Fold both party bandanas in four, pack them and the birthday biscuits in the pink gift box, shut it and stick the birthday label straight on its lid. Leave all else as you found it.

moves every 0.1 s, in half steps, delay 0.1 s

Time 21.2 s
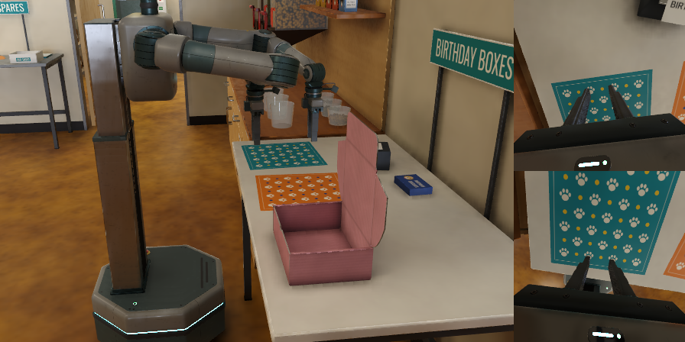C521 R493660730500600500514500401045e513574651 L550660738500600500514500401044e501571805

R494528496 L494528494
R492558490 L492558490
R490578488e490550494 L492576488
R494572492e490546500 L496570494
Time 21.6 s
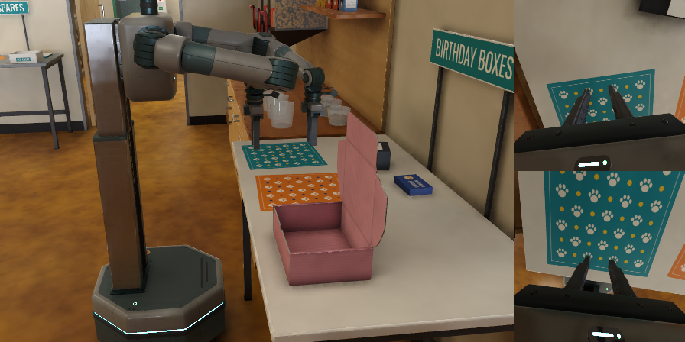C521 R492666730500600500514500401045e513577650 L549666737500600500514500401044e501574804

R496554496e494530500 L496554496
R496536500e494526500 L496538500
R498518500e496516500 L498518500
Re496516500 L496518502500502500500
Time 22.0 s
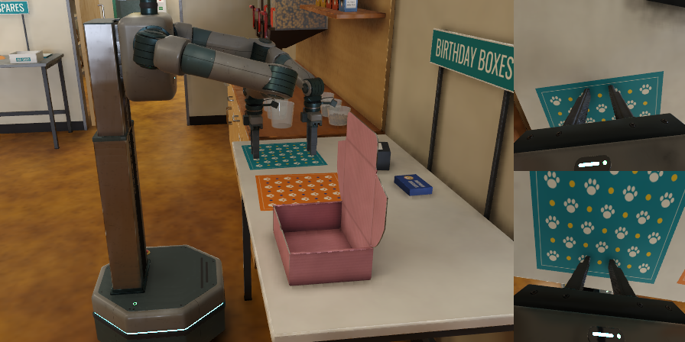C521 R492673729500600500514500401045e512583650 L549673736500600500514500401044e500580802

hold
hold
R498514500500500500493 L496514502500500500493
R498512500500500500490 L496510502500500500490
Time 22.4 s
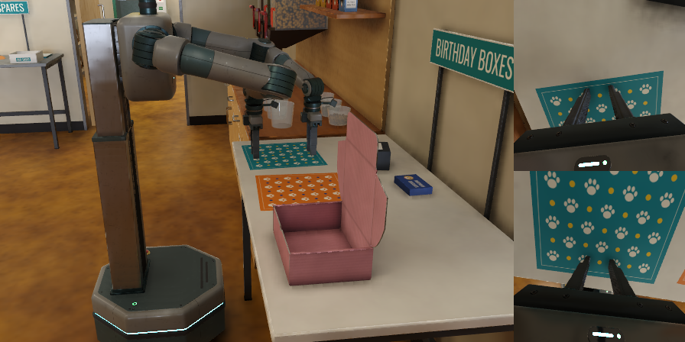C521 R492673729500600500514500401045e511583650 L549673736500600500514500401042e500580801

R498508498500500500494 L496508502500500500494
R498504498500502500490 L496504502500500500490
R498504498500502500490 L496504502500500500490
hold
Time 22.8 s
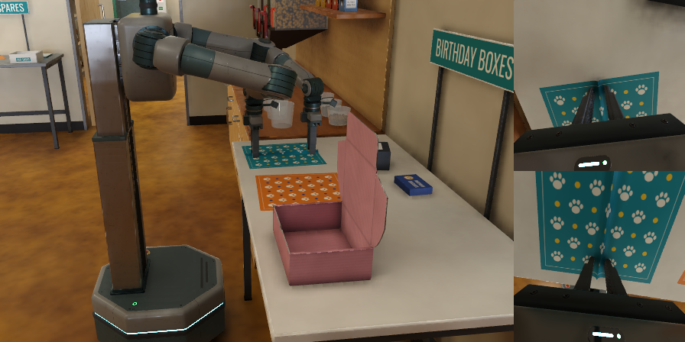C521 R492673729500600500513500401022e511583650 L549673736500600500514500401022e500580801

R498504498500500500497 L496504502500500500497
hold
hold
R498504500500500500490 L496504502500500500490
